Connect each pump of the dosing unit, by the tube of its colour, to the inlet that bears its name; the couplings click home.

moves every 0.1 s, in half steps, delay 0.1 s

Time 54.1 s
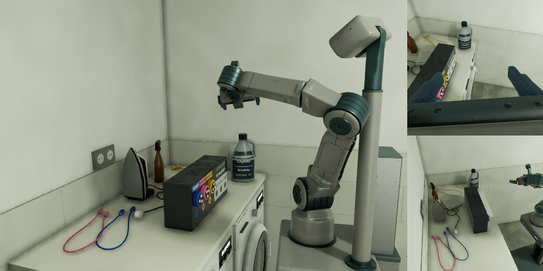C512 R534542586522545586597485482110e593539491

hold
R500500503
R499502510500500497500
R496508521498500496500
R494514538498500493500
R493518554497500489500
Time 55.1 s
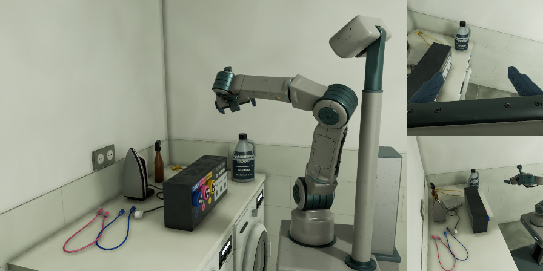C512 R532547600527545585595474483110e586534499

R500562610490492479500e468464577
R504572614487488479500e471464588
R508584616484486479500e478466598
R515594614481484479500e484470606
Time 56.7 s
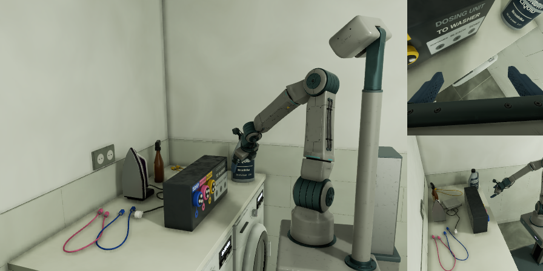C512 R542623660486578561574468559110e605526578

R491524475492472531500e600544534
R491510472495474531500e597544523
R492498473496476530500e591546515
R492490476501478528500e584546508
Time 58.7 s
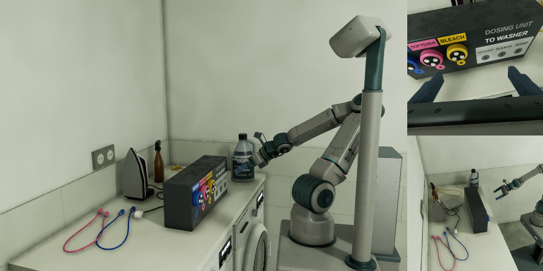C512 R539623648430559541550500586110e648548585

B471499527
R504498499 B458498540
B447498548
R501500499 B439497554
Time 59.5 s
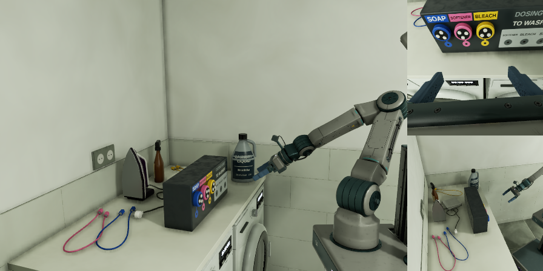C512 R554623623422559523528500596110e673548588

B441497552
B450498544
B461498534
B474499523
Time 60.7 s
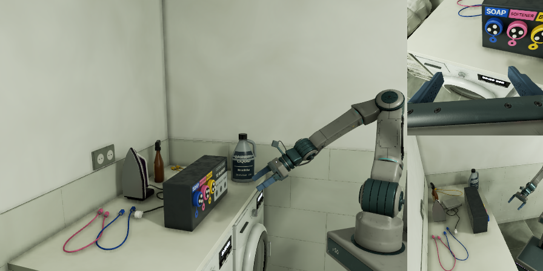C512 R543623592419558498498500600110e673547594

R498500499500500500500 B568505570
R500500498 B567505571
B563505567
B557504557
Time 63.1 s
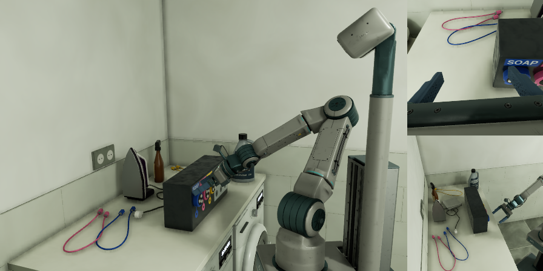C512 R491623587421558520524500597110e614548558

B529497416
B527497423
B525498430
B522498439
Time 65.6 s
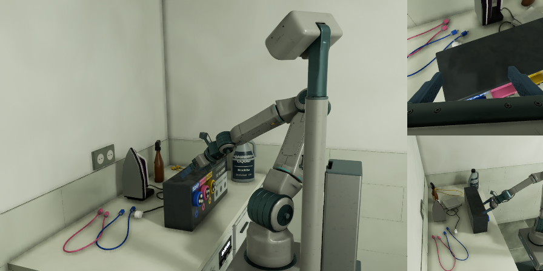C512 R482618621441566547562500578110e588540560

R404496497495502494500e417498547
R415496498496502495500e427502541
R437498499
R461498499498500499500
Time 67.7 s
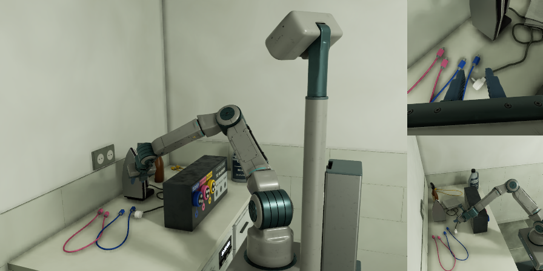C512 R422633637472570565592500540034e521560589

R437588523506538502500
R440590521507538500500
R449588520507536500500e397610478
R456578517507532500500
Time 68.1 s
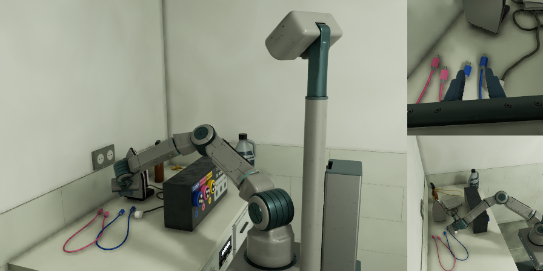C512 R409650642489568573599500515034e497578588

R468558514506524502500
R480538508504516501500
R492518504
hold
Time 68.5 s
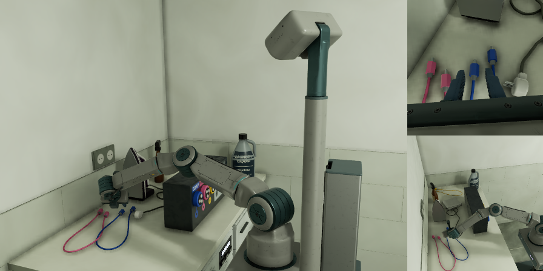C512 R402661644501565576600500498034e482596582

hold
hold
hold
R499510509
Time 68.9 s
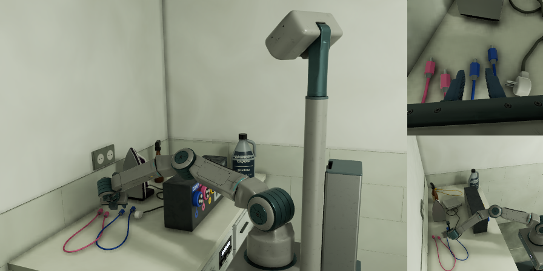C512 R401663644503564577600500497034e481597582

R498520520499502502500
R497536532
R499544536
R501544530500502500500
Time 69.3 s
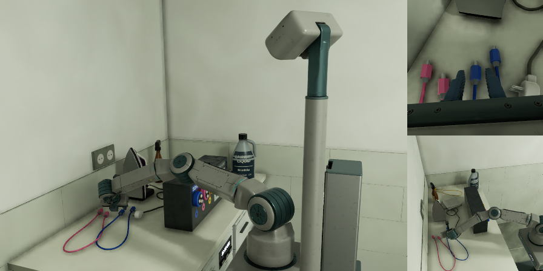C512 R401667649503565576600500496034e480601582

R502536518
R500526507
R500514503
R499510502500500500466
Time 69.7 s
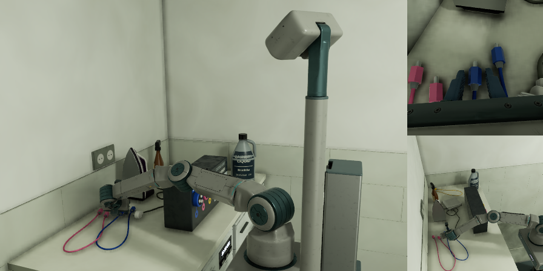C512 R401673652504564576600500495034e478608581

hold
hold
hold
hold
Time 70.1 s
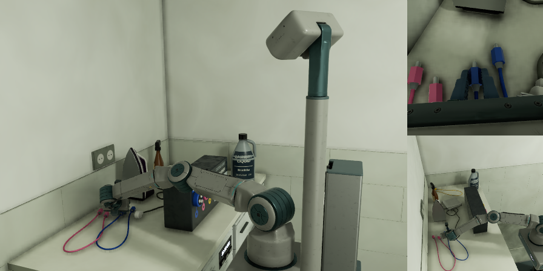C512 R401673652504564577600500495020e478609580

hold
R500502500
R498492499
R495474497500498500500
R490458490500496500500
R477460477500492500500
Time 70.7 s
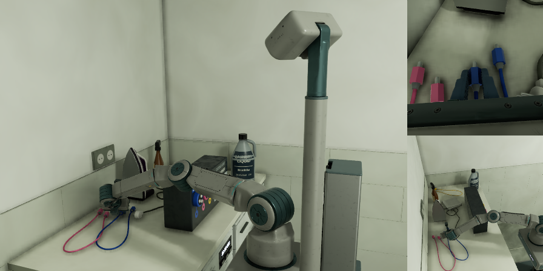C512 R401672652504564577600500495020e478607581

R462472463500488500500
R447486450500484500500
R439492441500480500500
R437500437500480500500
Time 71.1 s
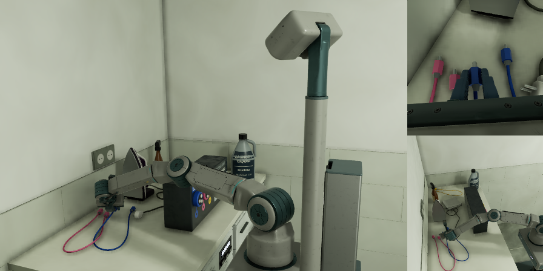C512 R394666645498564577600500503020e477603578

R439504441502480501500
R447510450500482503500
R461518462499486502500
R479528478
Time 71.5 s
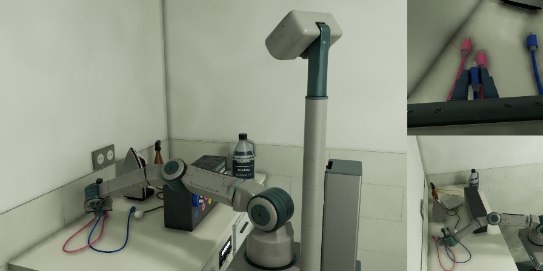C512 R381666634487564576599500516020e472604573

R491532489
R497526498
R500518500500500500510
R500510500
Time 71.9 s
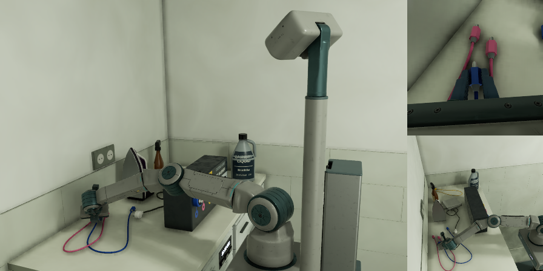C512 R378672631485564575598501519020e470608571

hold
hold
R500496500
R502480501
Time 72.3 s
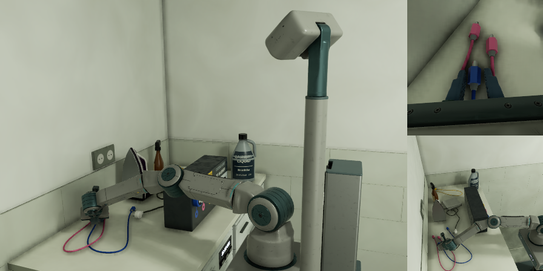C512 R378673631485564575598501519030e470609570

R505462503500498500504
R519454518496492499500
R534458532490486497500
R541468539488482496500
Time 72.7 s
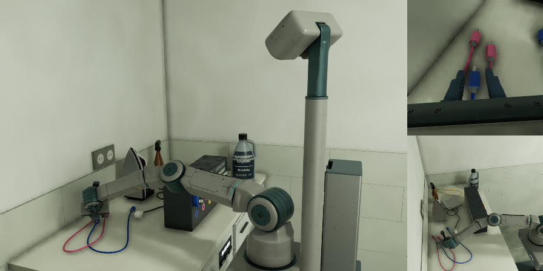C512 R380667632483565574598500521034e473604573

R538480537490484497500
R522492521494490498500
hold
hold
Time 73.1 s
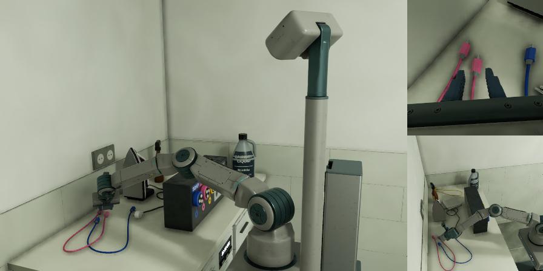C512 R387663639478570568595500531034e483596583

R500502500
hold
hold
R497510510
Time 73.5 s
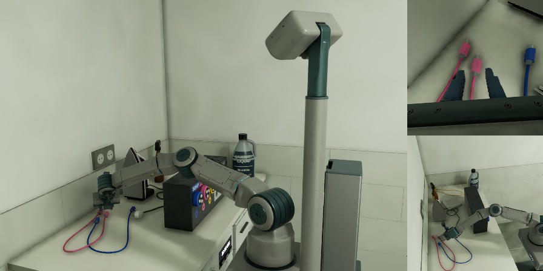C512 R387663639478571567595500531034e483596583

R495520524500502500500
R492534536500504500500
R490540537500506500500
R492542529
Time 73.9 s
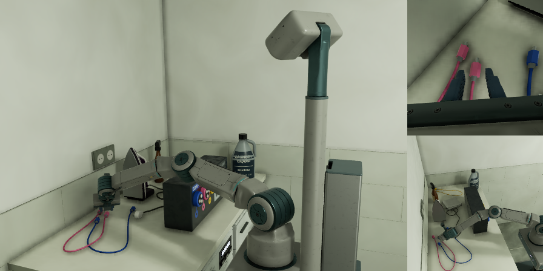C512 R386665642478571567595500530034e481601582

R493536520
R496524509
R500514503
R500506500
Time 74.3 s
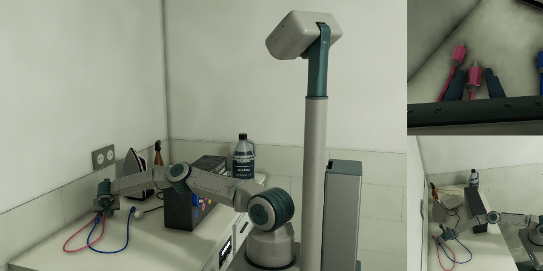C512 R385674647480571568596500528034e477610579

hold
R500506500500500500466
hold
hold
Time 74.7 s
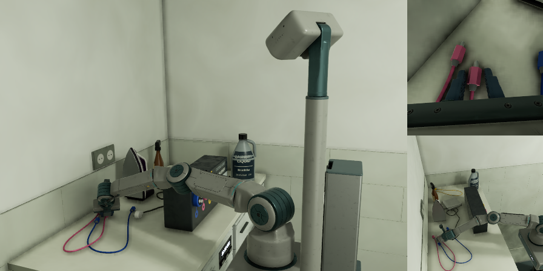C512 R385674647480570568596500528031e477610579

hold
hold
hold
R500502500498500499510
R502500501498500499507
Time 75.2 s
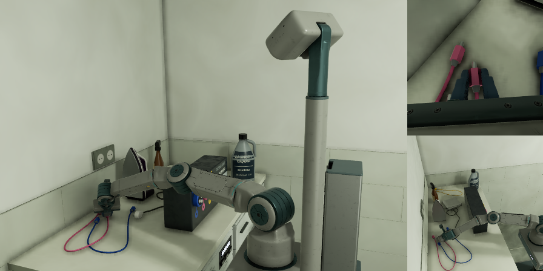C512 R385674647480570568596500528021e477610580

R504500498
R503500495
R502502494
R501504496
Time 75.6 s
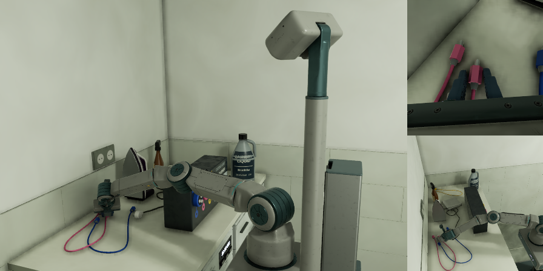C512 R385674647480571568596500528027e477609580

hold
hold
R501504498499500502473
hold
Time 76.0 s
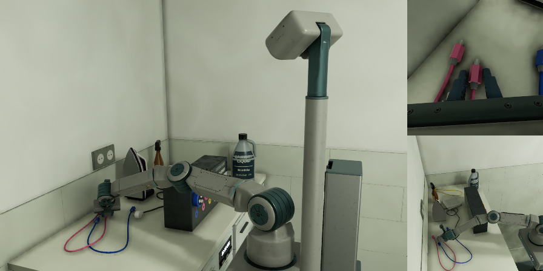C512 R385674647480570568596500528026e478609580

hold
R498504499498500499500
hold
hold
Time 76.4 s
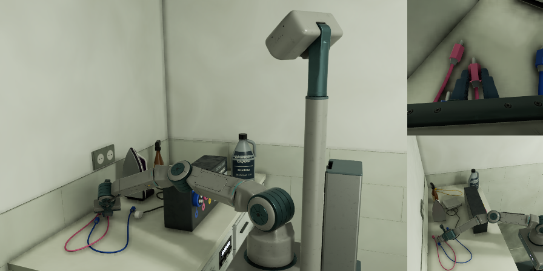C512 R385674647480570568596500528020e478608580

R498494499
R500482497
R505456496
R514436488500498500500
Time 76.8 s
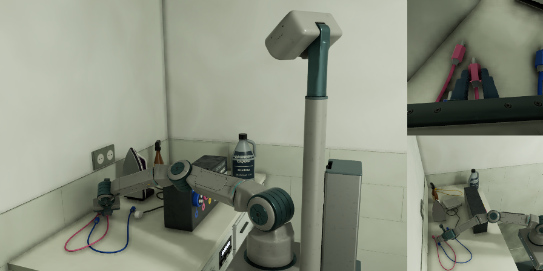C512 R385673646480571568596500529020e478608580

R527424473500496500500e545424530
R543426457500494500500e560408533
R558428446500494500500
R567432437500492500500
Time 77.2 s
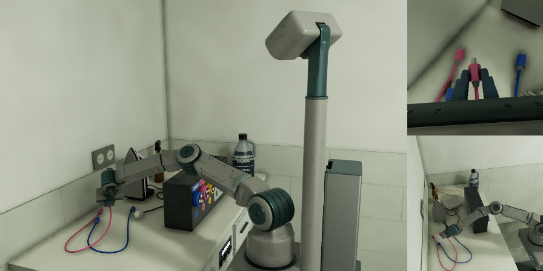C512 R390659641478570567595500531020e486593585

R570434432498492499500
R572436431498492499500
R573438432497492498500
R578446433497490498500e576418490
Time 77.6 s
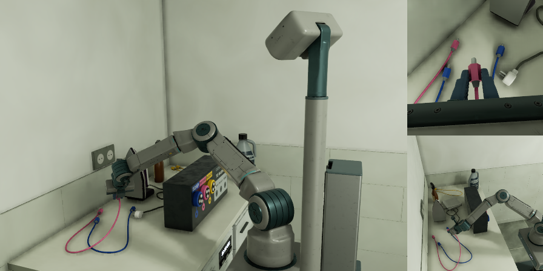C512 R405644627474570566593500537020e501572587

R583460436493488495500e580428491
R589476438490486493500e583436491
R596490438487484491500e585440487
R602498440485482490500e589446485
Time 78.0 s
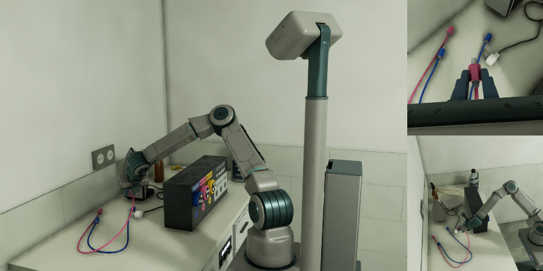C512 R422637614471574560590499544020e517557585

R605504440485480490500e592450482
R603506441485480490500e591454479
R605506440484480488500e590458474
R605506442484482488500e591462469
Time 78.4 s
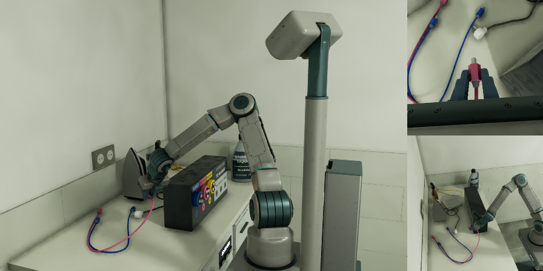C512 R440637604469580550584498555020e535546581

R606504441484482488500e592468465
R605506442485480490500e593476466
R604508451485480490500e599486472
R602512464487480491500e602502482
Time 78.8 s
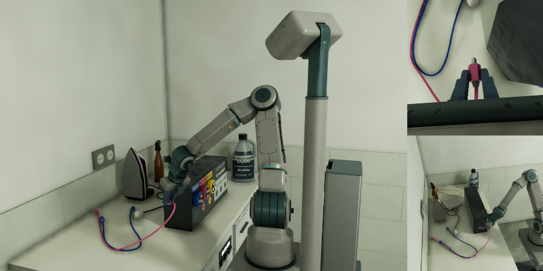C512 R461638592469587538576498565020e553539574

R600518488489478492500
R599528509492476494500
R599534529495474497500
R596536541498474499500
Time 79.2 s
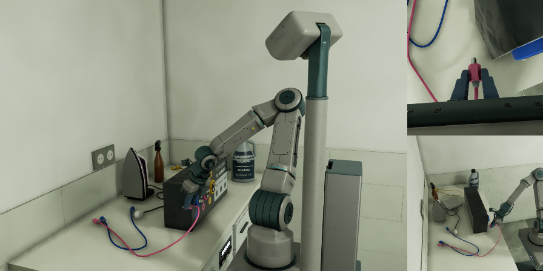C512 R482642588470592526565500576020e574542572

R589534554500478500500
R578530566502482501500
R567524582505486506500e589570500
R556520594507490510500e580576501
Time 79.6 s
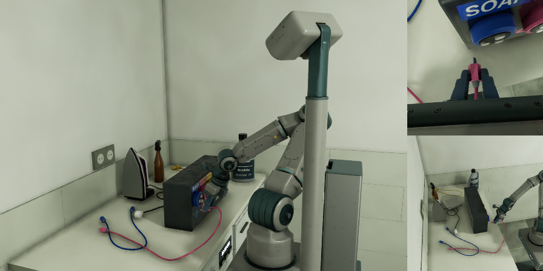C512 R500649598466592520552500585020e596554572

R549516604508492513500
R545512609510494514500
R544512607508494516500
R545512609508494516500e551592507
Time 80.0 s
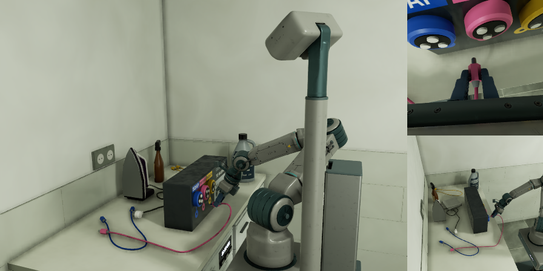C512 R512653620456587523546501589020e611569572

R545512609508494516500e545600510
R545512609511494515500e539600508
R546512607511494515500
R545512606510494514500
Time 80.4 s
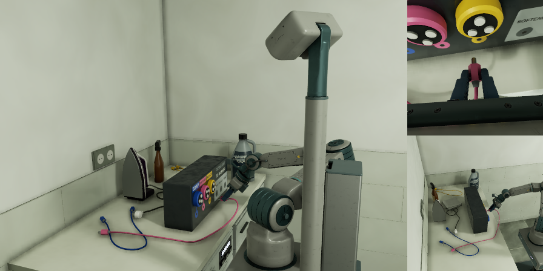C512 R520656639447581524543501590020e620589574

R542512603507494515500
R533514598508496513500
R517514579507496510500
R500514559505498506500
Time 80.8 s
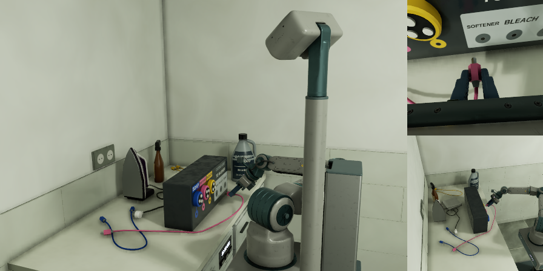C512 R529660662437573526538500592020e622607577

R487510535
R486508517502500501500
R489502505
hold
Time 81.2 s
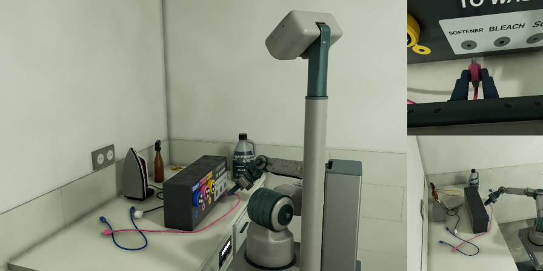C512 R527662668435571527538500593020e618613582

hold
hold
R494502501
R487502501500498500500
R474504501498498499500
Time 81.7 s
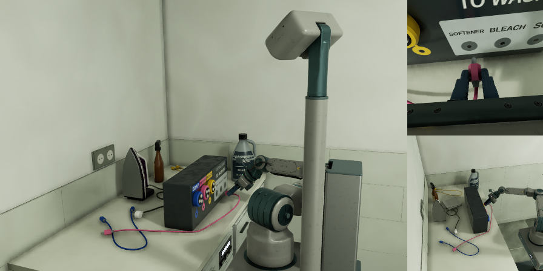C512 R526662668435571527538500593020e617613582

R469504502497498500500
R468504504497498500500
R475502507
R478500507
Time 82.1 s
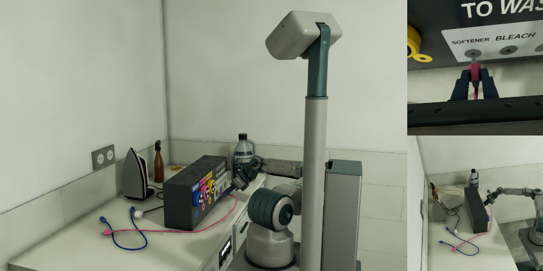C512 R521663669434571525536501593020e614613586

R482500504
R488500503
R489500505
hold
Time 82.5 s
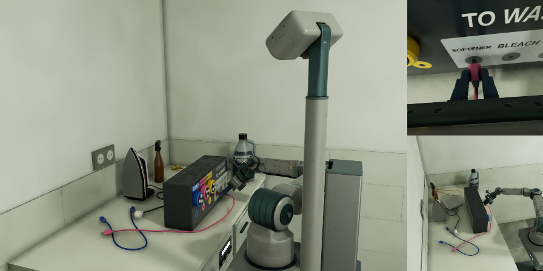C512 R518663670435572525536501593020e612612588

hold
R493500503
hold
hold
R483502507
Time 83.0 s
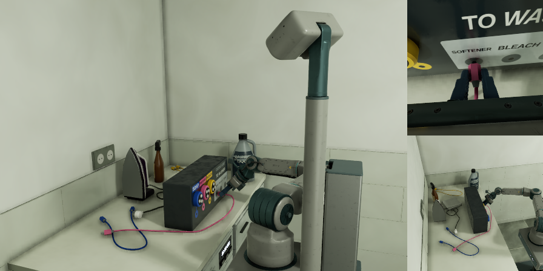C512 R517663670435572524536501593020e612612588

R472506512502500504500
R469506512
R469508512
hold
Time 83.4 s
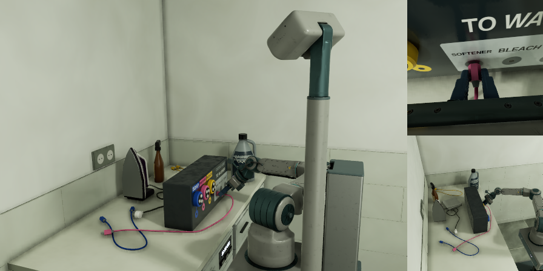C512 R516663671434571524536501593020e611613589

R476506510
R476506510
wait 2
R477506508
R487504505502500501500
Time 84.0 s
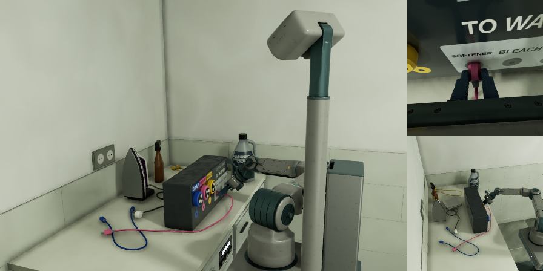C512 R516663671434571524536501593020e610613590

R496500502500500500500
R500498500
R502498497500500500500
R502498497
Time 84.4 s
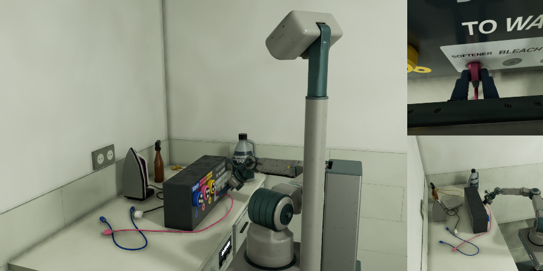C512 R516663671435572524536501593020e610612589

R502498497
R504498498
R504498498500500500500
hold
hold
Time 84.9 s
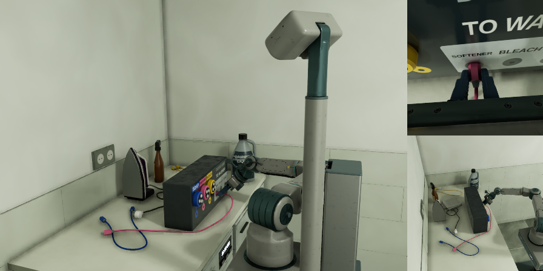C512 R516663671435572525536501593020e611612589

hold
R504498498500500500516
R503500500
R500500500
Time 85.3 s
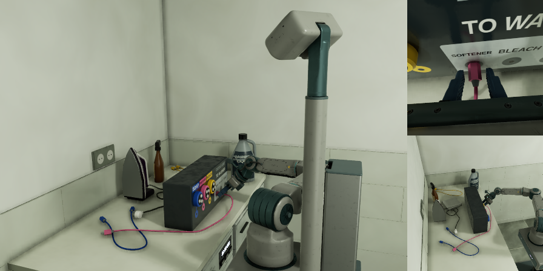C512 R516663671435572525536501593036e611612589

hold
R502494497
R513482492500498500500
R523464485
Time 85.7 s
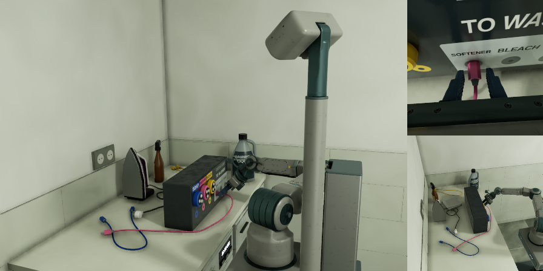C512 R517662670435572525536501593036e611612589

R527450475500498500500
R517434458502494501500e527476473
R502422445502490501500
R483416434500486503500
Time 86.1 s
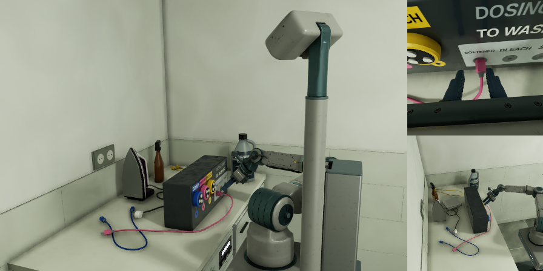C512 R521651664434571523534501594036e616608584

R471414430500486503500
R466414427500484503500
R466412427502484501500
R462418429502484501500
